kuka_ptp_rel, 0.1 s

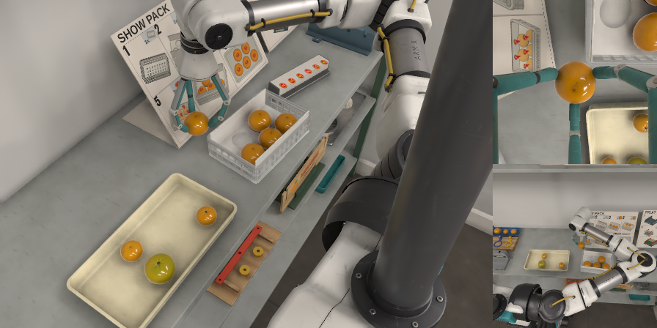R joints 108 63 -93 125 95 -90 -86, 527 -260 955, 9 2 -100, -85 52 -7, 50, tips 0 -31 199, 28 16 199, -27 15 199. Torso joints 286. Base. Camera 15 230 1628, 39 -52 -76, -79 -61 1

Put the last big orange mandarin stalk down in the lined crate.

PTP_REL {A1 0.36, A2 2.98, A3 0.38, A4 1.53, A5 -0.23, A6 -1.53, A7 4.75}
GRIP(35.1)
